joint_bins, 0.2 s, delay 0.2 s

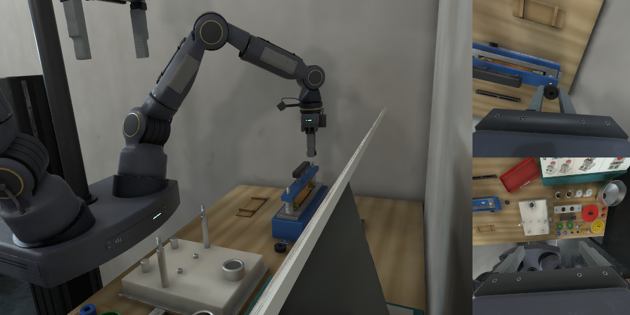R joints -36 5 -8 75 -18 108 23, 360 -182 478, 0 0 -100, 0 -100 0, 110. L joints -7 39 -48 78 12 63 154, 497 429 169, 0 0 -100, -16 99 0, 28. Torso joints 550. Base. Camera 764 -595 445, -44 86 -26, 90 44 -7

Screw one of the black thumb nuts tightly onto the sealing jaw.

128 128 128 128 128 128 128 255 128 128 128 128 128 127 128 43 128 128 128 128
